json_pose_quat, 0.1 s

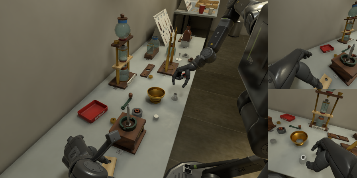R 263 -337 88, 11 41 -91, 97 -26 0, 26, tips 15 18 125, 15 75 126, 6 44 74, -10 40 66, -22 39 60. L 517 252 163, -5 -56 -83, -92 34 -17, 96, tips 15 12 123, 21 -106 124, 4 -106 125, -13 -107 122, -28 -104 102. Base. Camera 311 547 650, 20 -79 -58, -96 -26 2
{"right": {"position": [0.263, -0.337, 0.088], "rotation": [0.132, -0.775, -0.594, -0.172], "gripper": 0.026, "thumb": [0.015, 0.018, 0.125], "index": [0.015, 0.075, 0.126], "middle": [0.006, 0.044, 0.074], "ring": [-0.010, 0.040, 0.066], "little": [-0.022, 0.039, 0.060]}, "left": {"position": [0.517, 0.252, 0.163], "rotation": [0.184, 0.525, -0.799, 0.230], "gripper": 0.096, "thumb": [0.015, 0.012, 0.123], "index": [0.021, -0.106, 0.124], "middle": [0.004, -0.106, 0.125], "ring": [-0.013, -0.107, 0.122], "little": [-0.028, -0.104, 0.102]}, "base": [0.000, 0.000, 0.000]}

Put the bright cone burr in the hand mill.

{"right": {"position": [0.269, -0.325, 0.069], "rotation": [0.143, -0.735, -0.642, -0.163], "ring": [-0.010, 0.041, 0.065], "little": [-0.021, 0.039, 0.059]}}
